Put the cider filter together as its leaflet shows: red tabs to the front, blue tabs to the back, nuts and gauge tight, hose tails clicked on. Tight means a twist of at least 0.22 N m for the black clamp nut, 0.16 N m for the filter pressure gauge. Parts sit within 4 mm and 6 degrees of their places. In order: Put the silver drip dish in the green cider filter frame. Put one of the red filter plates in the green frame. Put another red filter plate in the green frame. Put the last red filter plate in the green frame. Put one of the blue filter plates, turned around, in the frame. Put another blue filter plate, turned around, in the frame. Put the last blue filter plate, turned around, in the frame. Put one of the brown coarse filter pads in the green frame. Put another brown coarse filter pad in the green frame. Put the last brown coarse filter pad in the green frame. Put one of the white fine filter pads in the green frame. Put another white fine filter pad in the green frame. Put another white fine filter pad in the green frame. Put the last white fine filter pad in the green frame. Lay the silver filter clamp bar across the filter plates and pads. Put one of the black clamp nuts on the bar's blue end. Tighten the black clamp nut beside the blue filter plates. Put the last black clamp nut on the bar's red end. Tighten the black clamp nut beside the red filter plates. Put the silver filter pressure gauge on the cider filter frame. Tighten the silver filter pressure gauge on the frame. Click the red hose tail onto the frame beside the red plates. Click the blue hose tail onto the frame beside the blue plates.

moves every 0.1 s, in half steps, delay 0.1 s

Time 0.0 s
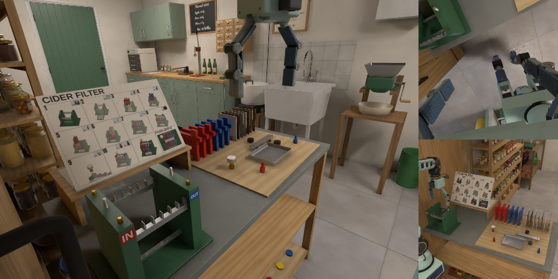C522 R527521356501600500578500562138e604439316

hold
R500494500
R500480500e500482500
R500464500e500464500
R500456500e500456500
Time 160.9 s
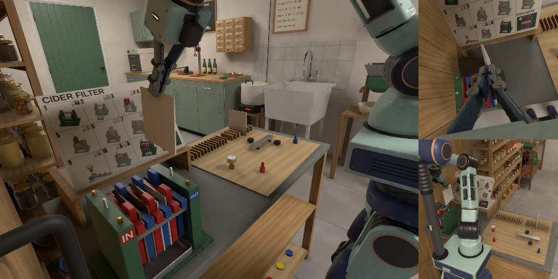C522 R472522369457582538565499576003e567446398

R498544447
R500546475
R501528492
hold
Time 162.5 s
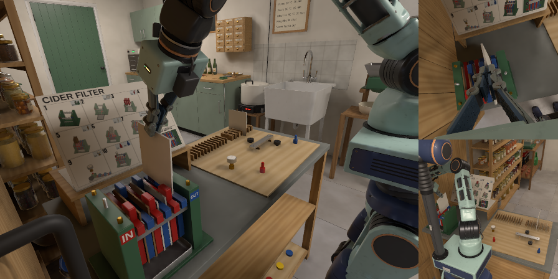C522 R471539361459581542569498572003e556453392

R502518501
R502520501
R504520499e494508506
R506520495
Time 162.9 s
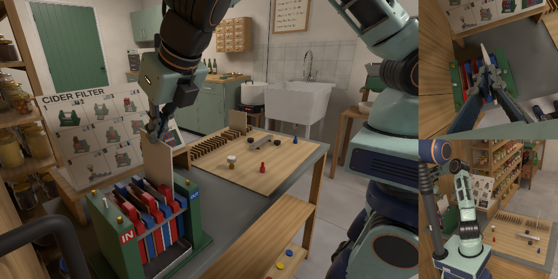C522 R471544361460581542570498571003e555455392

R503520497498498499500
R500520500497498497500
R493522508494500494500
R488522511490500491500
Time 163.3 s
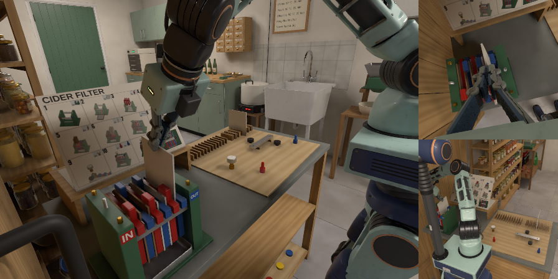C522 R471548361461583540570498572003e553457393

R491514508
hold
R503500499500500500500
R500500500
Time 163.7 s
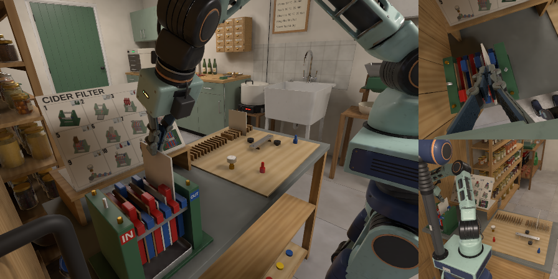C522 R470550362463585538570498572003e552458394

hold
R499502502
R496516505497500497500
R491536508495500494500
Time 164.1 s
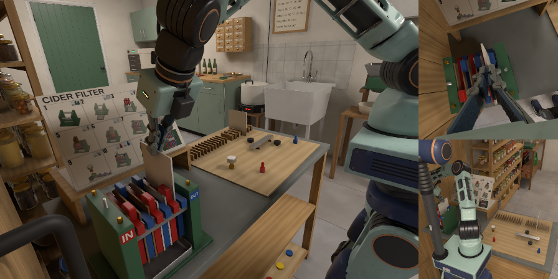C522 R470551362464586537570498572003e552459395

R491560508495500494500
R494574505e473534506
R499572502e475534505
R499562502
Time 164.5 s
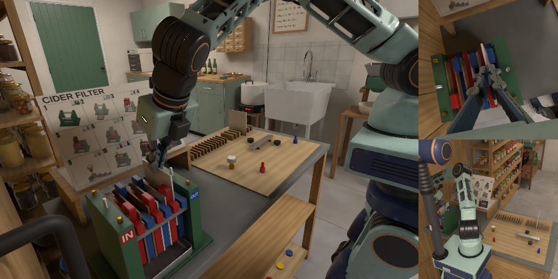C522 R468566364467588535570498572003e546466396

R500548500498500499500
R500534500
R500518500
R500506500
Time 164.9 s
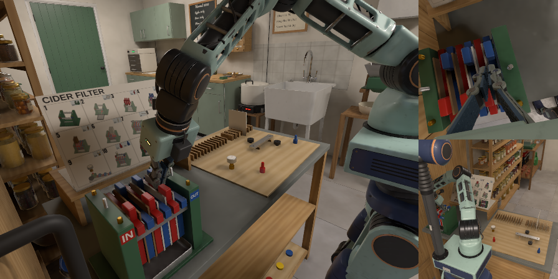C522 R468574364467588534570498572003e544469395

hold
hold
R500500500500500500510
R500500500500500500508
hold
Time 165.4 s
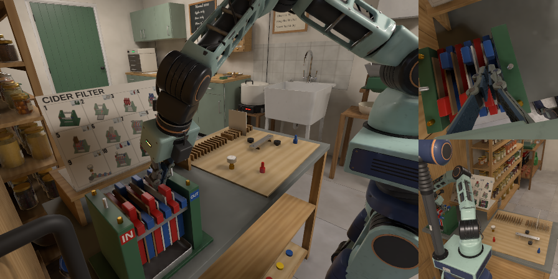C522 R468574364467588534570498572013e544469395

hold
hold
hold
R500480500
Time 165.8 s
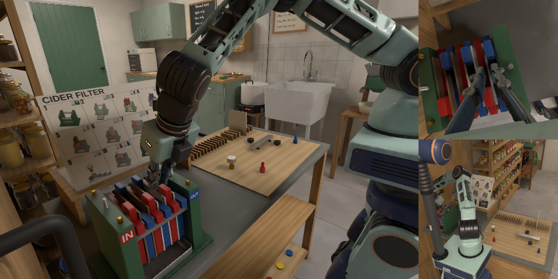C522 R468574364467588534570498572014e544469395

R501456503
R506438514
R511434531
R524446569499500497500e546454552
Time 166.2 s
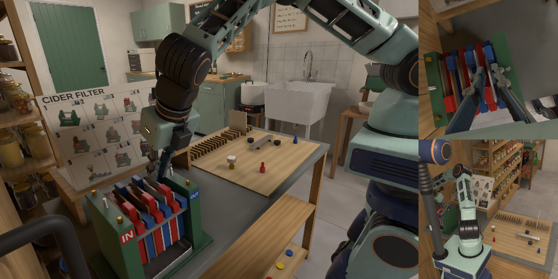C522 R469564366467588534570498572014e550462398

R539464603497498497500e559452573
R545478621497498497500e569454574
R546486626497500497500e573458567
R547494624497500495500e571466560
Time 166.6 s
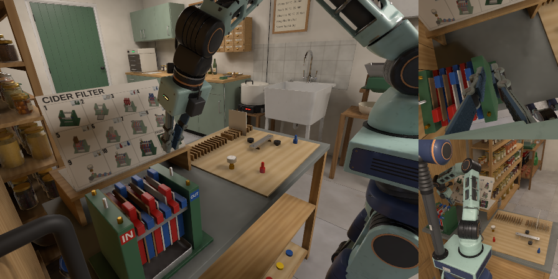C522 R477556388468589532569499573014e564452413

R546498626e570472556
R545500621497500497500e568478549
R547500624497500497500e569482547
R549500625499498496500e566486544
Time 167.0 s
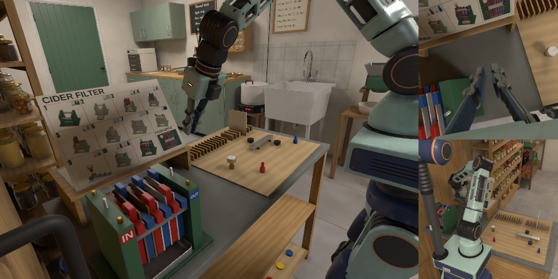C522 R488556415469590530568499573014e580446425

R545502621499498496500e561492540
R546502626499500497500e561498540
R548502626497500497500e560504542
R547502622e556510543
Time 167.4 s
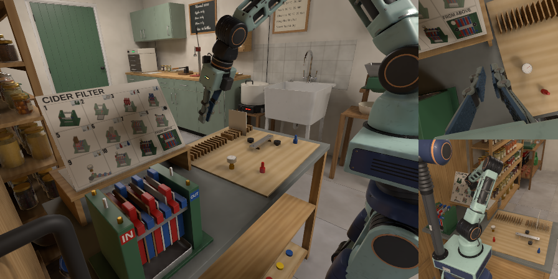C522 R498556442471592528567499574014e594446434

R547502624499500497500e553514546
R547502624499500497500e550520547
R546500626499500497500e548526547
R548502626499500497500e548532547
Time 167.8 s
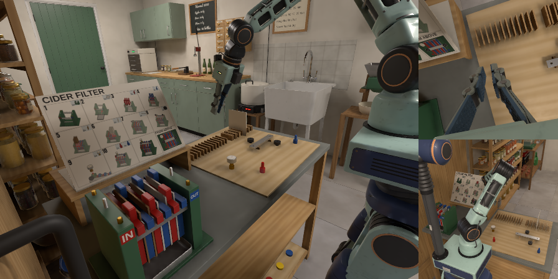C522 R508556469473593526567499574014e606450445

R545502621499498497500e542536545
R547502622499498496500e538542546
R547502622499500496500e534544544
R547502624499500497500e528548543
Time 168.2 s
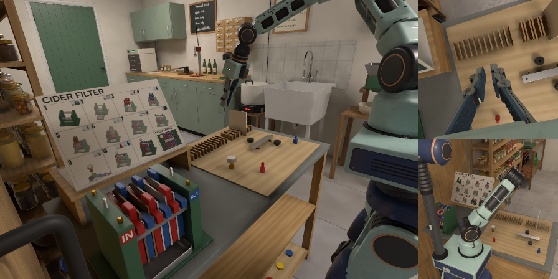C522 R518557496475594523566499575014e615459455

R545504621499500497500e523552541
R545508617499500497500
R542510612
R543514610501500498500
